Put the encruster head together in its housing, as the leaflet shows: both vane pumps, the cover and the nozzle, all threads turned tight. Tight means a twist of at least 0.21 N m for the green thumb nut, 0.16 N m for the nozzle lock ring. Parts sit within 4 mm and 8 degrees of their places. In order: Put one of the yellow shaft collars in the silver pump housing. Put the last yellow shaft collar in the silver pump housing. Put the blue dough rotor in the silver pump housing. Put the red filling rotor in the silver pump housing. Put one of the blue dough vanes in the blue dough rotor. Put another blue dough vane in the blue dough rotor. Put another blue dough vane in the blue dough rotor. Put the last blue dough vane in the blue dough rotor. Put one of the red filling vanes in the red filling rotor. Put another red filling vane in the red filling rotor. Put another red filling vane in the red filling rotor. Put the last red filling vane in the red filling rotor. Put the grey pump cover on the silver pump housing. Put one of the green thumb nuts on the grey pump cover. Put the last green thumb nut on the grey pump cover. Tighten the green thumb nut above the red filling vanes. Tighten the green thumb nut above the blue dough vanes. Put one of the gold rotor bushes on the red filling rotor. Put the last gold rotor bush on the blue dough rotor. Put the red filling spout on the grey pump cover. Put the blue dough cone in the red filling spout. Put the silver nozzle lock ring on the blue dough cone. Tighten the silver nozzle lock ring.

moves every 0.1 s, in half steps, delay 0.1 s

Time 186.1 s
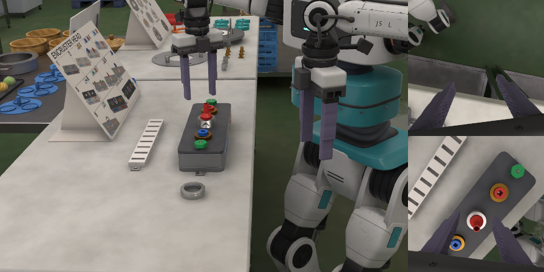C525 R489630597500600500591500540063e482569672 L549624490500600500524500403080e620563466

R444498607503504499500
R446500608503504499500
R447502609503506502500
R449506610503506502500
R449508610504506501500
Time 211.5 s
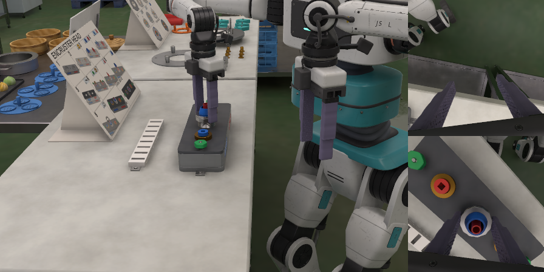C525 R494645590500600500542500409057e478577663 L549624490500600500524500403080e620563466

R499500502500612500500
R499500502500612500500e501492498
R499500502500614500500
R499500502500606500510
R499500502500564500500
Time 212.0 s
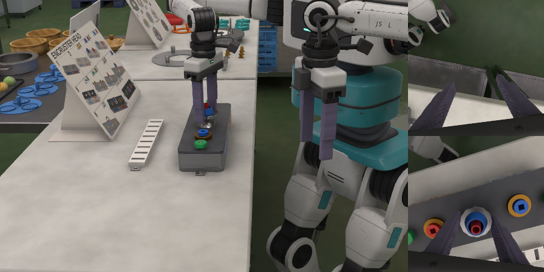C525 R494645590500600500440500420057e478576663 L549624490500600500524500403080e620564466

R500500500500522500500
R500500500
R500500500500492500500
R500500500500452500500
R500500500500410500500
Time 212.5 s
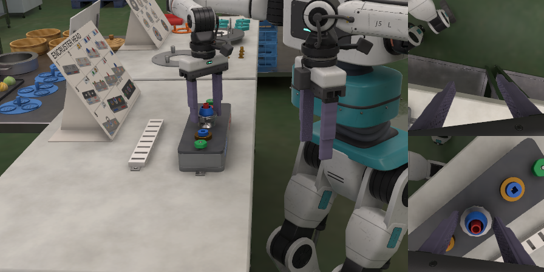C525 R494645590500600500421500439067e478576663 L549624490500600500524500403080e620564466

R500500500500390500500
R500500500500386500500e500498500
R500500500500388500500
R500500500500388500500
R500500500500388500500
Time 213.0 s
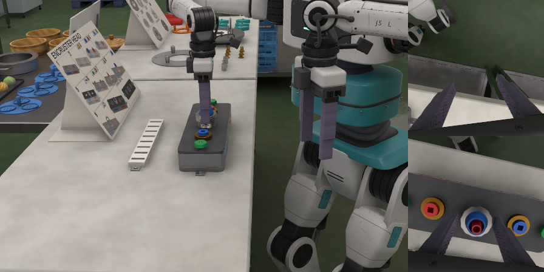C525 R494645590500600500506500400067e478577663 L549624490500600500524500403080e620563466

R500500500500388500500e500500500
R500500500500386500500
R500500500500386500500
R500500500500388500500
R501500498500388500500e500494500
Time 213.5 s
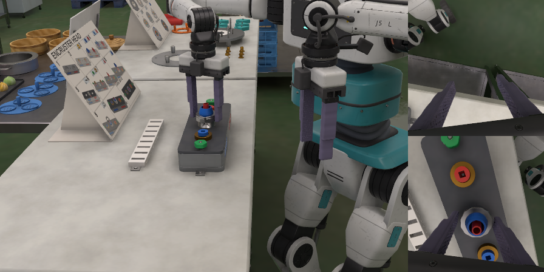C525 R494645590500600500591500458067e478578663 L549624490500600500524500403080e620563466

R501500498500388500500
R500500500500388500500
R499500502500388500500
R500500500500388500500
R500500500500388500500
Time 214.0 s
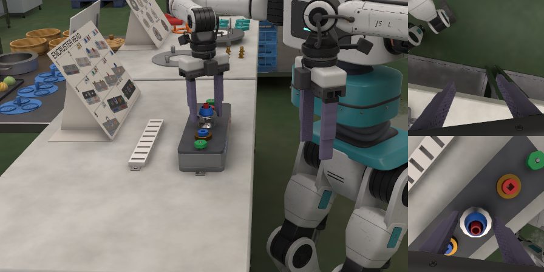C525 R494645590500600500581500559067e478578663 L549624490500600500524500403080e620563466

R500500500501386498500e500494500
R500500500501386498500
R500500500500388500500
R500500500500388500500
R500500500500396500484
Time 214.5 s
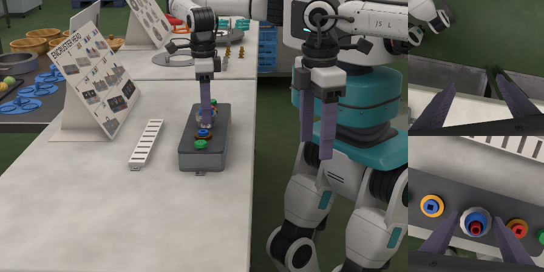C525 R494645590500600500487500599067e478578663 L549624490500600500524500403080e620564466

R500500500500436500500
R500500500500478500500
hold
R500500500500500500500
hold
